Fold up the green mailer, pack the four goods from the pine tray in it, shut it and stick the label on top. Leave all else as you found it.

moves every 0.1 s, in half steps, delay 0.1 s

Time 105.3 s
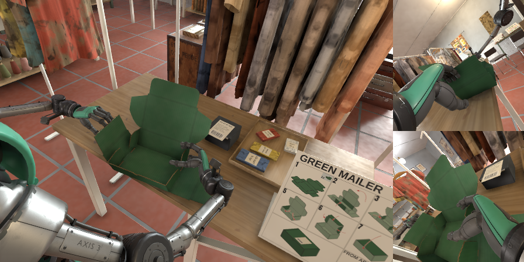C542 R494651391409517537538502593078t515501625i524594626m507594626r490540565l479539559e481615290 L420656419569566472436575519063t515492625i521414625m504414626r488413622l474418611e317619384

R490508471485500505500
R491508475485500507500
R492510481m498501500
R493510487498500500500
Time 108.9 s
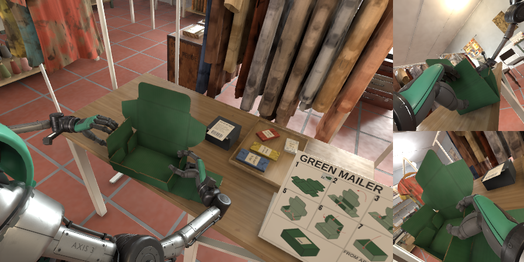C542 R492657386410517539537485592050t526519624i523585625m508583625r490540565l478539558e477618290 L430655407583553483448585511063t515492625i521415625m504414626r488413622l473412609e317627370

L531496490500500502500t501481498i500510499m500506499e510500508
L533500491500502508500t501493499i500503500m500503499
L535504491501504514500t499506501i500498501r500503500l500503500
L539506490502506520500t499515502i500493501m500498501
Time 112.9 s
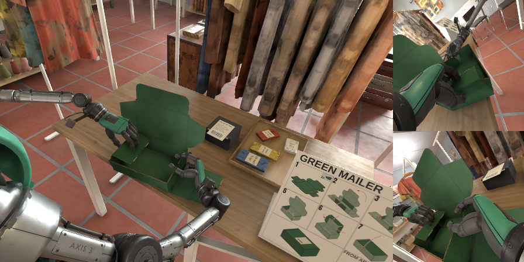C542 R492657386410517540537485591032t528526624i523570625m509577626r490540566l478539559e477618291 L444659403525596492408526529043t515478624i521421625m504419624r488423622l473422609e330606400

hold
Rt488505499i500497499m497494498
Rt490515496i499492498m497489497r500501498l501500498
Rt491520494i499490498m497487496r500500497
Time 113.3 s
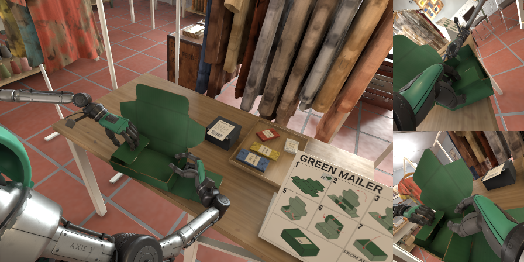C542 R492657386410517540537484591027t527529624i523568625m509576626r490540565l478539559e477618291 L444659403525596492408526529043t515478624i521421625m504419624r488423622l473422609e330606400

Rt491510497i500494499m497489497l501500497
Rt492498500i500500501m497492498r500500497
R500522498t493490503i501504501m498494499r500500497l500500498
Rt493487504i500505501m498495500r500500497l500500498
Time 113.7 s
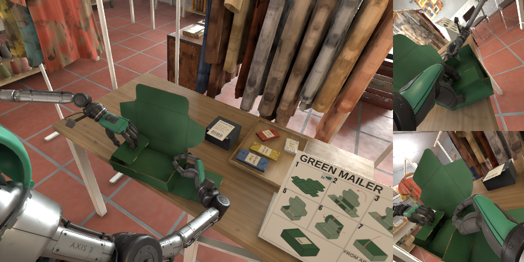C542 R492658386410517540537483591008t522544619i523561624m508572624r490540562l479539556e477618292 L444659403525596492408526529043t515478624i521421625m504419624r488423622l473422609e330606400

Rt493487504i500504501m498496501r500500497l500500498
Rt493487503i500503500r499501498l500501498
Rt493487503r499501500l500501500
R497522495t493487503i501502500r500501502l500500502
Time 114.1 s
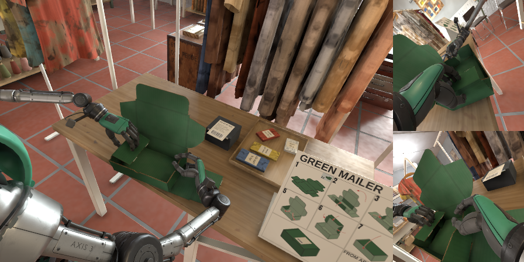C542 R492657386410517540537483591014t522540621i523566625m509572626r490541559l479540553e477618292 L444659403525597492408526529043t515478624i521421625m504419624r488424622l473422609e330606400

Rt493488503m498497499r500500503
Rt493488502r500500503l501499502
Rl501500502
Ri500501501r500500502
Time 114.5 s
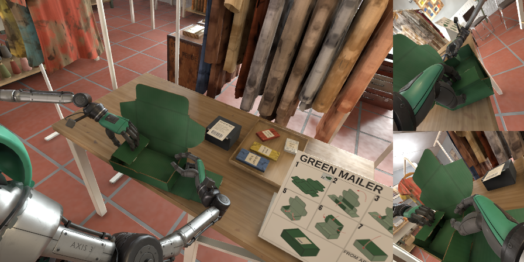C542 R492657386410517540537484591019t523536623i524568625m508572626r490541562l479540556e477618291 L444659403525597492408526529043t515478624i521421625m504419624r488424622l473422609e330606400

Rl500500502
hold
Rr500500501
hold
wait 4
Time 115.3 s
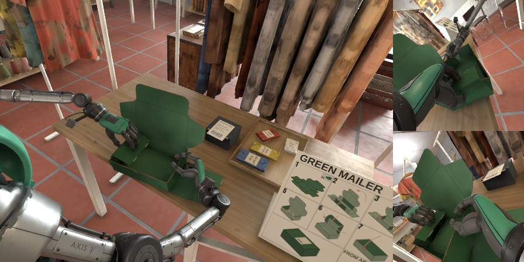C542 R492657386410517540537484591020t524535622i524569626m508572625r490541564l479540558e477618291 L444659403525597492408526529043t515477624i521421625m504419624r488424621l473422609e330606400

hold
Rr500500501
hold
hold
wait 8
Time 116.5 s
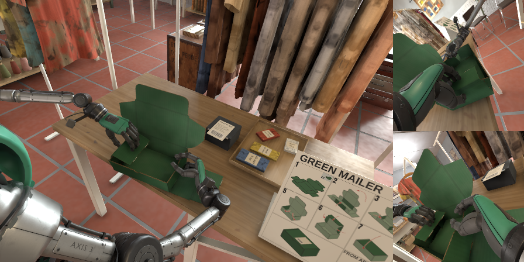C542 R492657386410517540537484591020t524535622i524569626m508572625r490541565l479540558e477618291 L444659403525597492408526529042t515477624i521422625m504419625r488424621l473422609e330606400

hold
hold
hold
hold
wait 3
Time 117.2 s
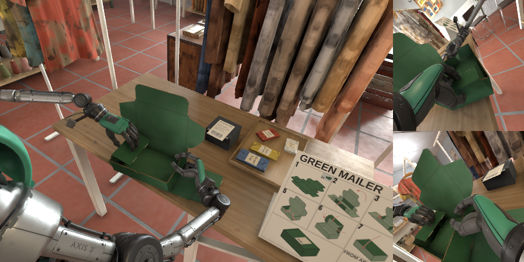C542 R492657386410517540537484591020t524535622i524569626m508571625r490541565l479540558e477618291 L444660403524597492408526529042t515477624i521422625m504419625r488424621l473422609e330606400

hold
L500522498496500499500t500498500i500502500
L497518496491500487500t500503500i499500500m499500500r500498500l500497500
L497512496491500484500t500509500i500497500m500499500r500494500l500496500
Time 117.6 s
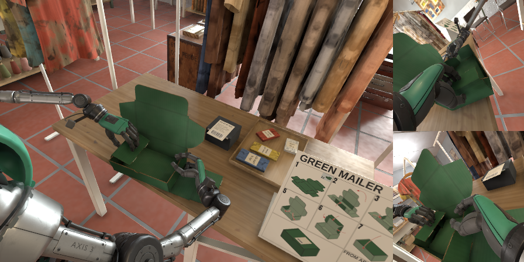C542 R492657386410517540537484591019t524535622i524569626m508570625r490541565l479540558e477618291 L444660403528596491409530528043t515478624i521422625m504418625r488423621l473422609e329606400

L497506496492498481500t500511500i500495500m500499500r500493500l500493500
L498500498492498479500t500509500
L500494500491498477500i500497500
L500494500492498479500i500499500m500499500l500499500
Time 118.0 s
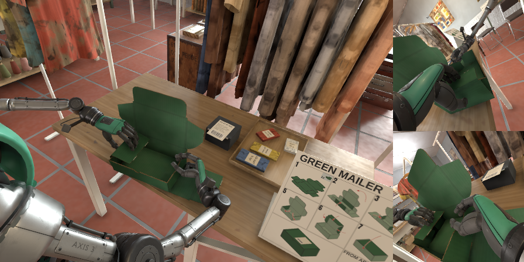C542 R492658386410517540537485592018t525535622i524569626m508567624r490541565l479540558e477618291 L443660402541590487413543525056t515488624i521417625m504417625r488416622l473415609e325611395

Rt491497501i500495499m498501500 L498494500494498483500
R495520497t492508498i499490498m498496499r500500499l500500499 L500496502495500487500
Rt494519493i498485496m498490497r500500497l500500498 L502498502496500493500
R498520498t497524488i498484494m498486494
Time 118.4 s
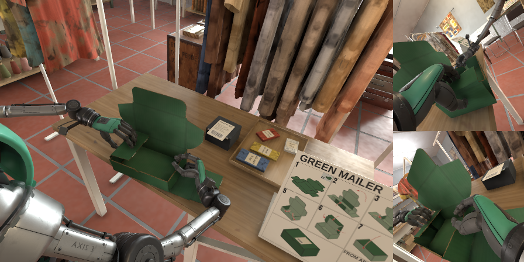C542 R492658386410517540537484592006t521542621i523561624m508566624r490541564l478540558e477618291 L443658402553583483420556522059t515490624i521416625m504416625r488416622l472414609e323616390

Rt499516492i498489496m498488495r500500497l501501498 Lm500501500
R498518500t500508497i499492498m498491498r500500497l501501498 L502502502500500500500
R498518500t500502500i499494498m498495499l501501498
Rt500497502i500495499m498496500r500500497l500500498
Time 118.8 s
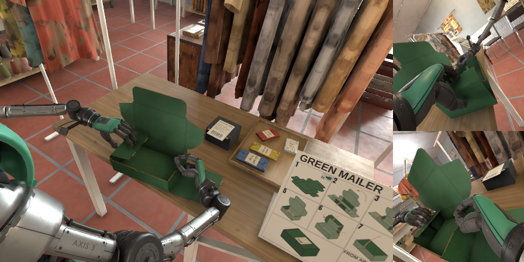C542 R492658387410517540537483591000t517552617i523558624m508561622r490541561l479540555e477618292 L443658402554583483420556522059t515490624i521416625m504416625r488416622l472414609e323616389

Rt499494503i500498500m498497501l500500498
Rt499491503i500499500m498499501r500501497l500500498
R498518498t498490503i500501500l500501498
Rt498489504m498499500
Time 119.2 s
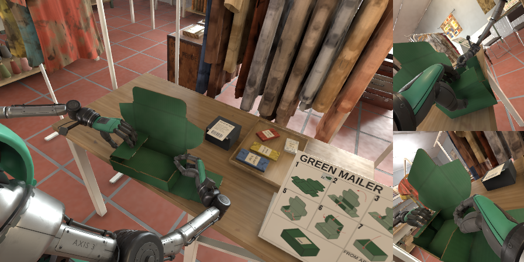C542 R492658387410517540537483591000t518548619i524558625m508562624r490541558l479541553e477618293 L443658402554582483420556522059t515490624i521416625m504416625r488416622l472414609e323616389

Rt497489503i500502500m498500500r499501501l500500501
Rt497489503r499500502l500499502 Lt500500501m500500501
Ri500502501m498501501r500500503l501499503
Rt496490503r500499504l501499503
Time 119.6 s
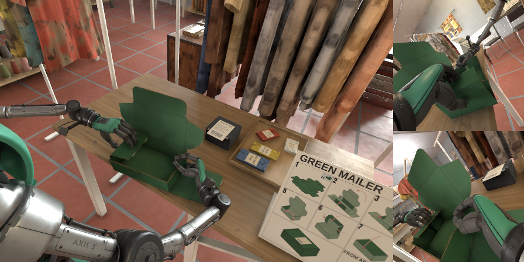C542 R493658387410517540537483591002t520544621i524560624m508562624r490542558l478541553e477618293 L443658402554582483420556522059t515490624i521416625m504416625r488416622l472414609e323616389

Rt495490503l501499503
Rt495490503r500499503 L502502500
Ri500501500l500500502
Rt495491502r500500502 L502502500
Rm499501500l500500501
